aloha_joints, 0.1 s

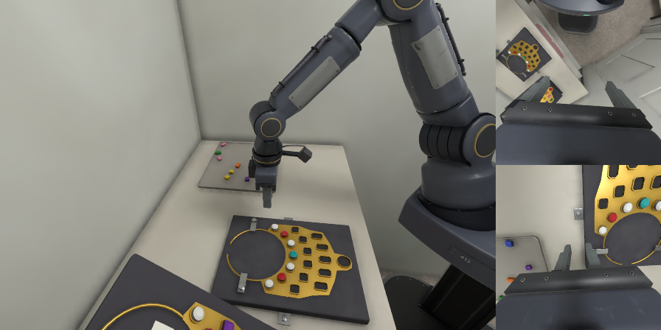R joints 22 24 -18 98 -11 48 18, 389 -470 74, 0 1 -100, 74 67 0, 28. L joints -42 24 5 55 -17 115 42, 376 31 467, 0 0 -100, 0 100 0, 110. Torso joints 506. Base. Camera 722 -117 518, -50 -65 -57, -77 64 -5
[-0.735, 0.423, 0.089, 0.957, -0.301, 2.008, 0.727, 1.00, 0.382, 0.420, -0.306, 1.705, -0.200, 0.835, 0.306, 0.25, 0.506, 0.000, 0.000, 0.000]

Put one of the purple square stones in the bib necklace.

[-0.736, 0.423, 0.089, 0.957, -0.301, 2.008, 0.727, 1.00, 0.499, 0.434, -0.307, 1.633, -0.168, 0.855, 0.162, 0.25, 0.506, 0.000, 0.000, 0.000]
